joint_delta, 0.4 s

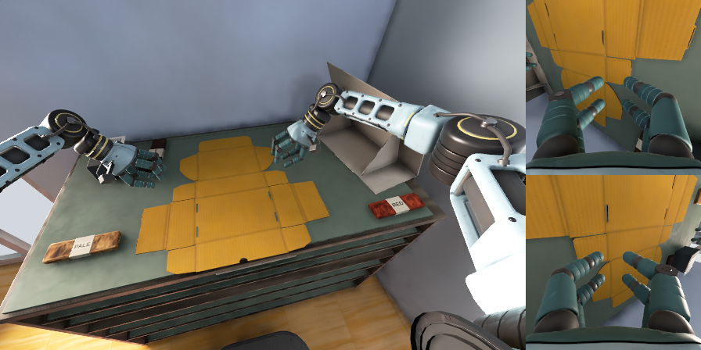R joints 89 39 -102 61 -50 69 102, 587 -165 911, 0 57 -82, -1 82 57, 25, tips 19 -21 131, 19 20 131, -19 21 131, -19 -21 131. L joints 83 42 -90 61 -58 74 102, 585 208 909, 0 -58 -81, 1 81 -58, 25, tips 18 21 131, 19 -21 131, -19 -20 131, -19 20 131. Torso joints 664. Base. Head -12 48. Camera 126 -5 1363, 66 -14 -74, -21 -98 1

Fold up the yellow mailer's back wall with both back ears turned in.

R502503499507498497504501t500500500i500500500m500500500r500500500 L500504500505500499500499t500500500i500500500m500500500r500500500 B501498500
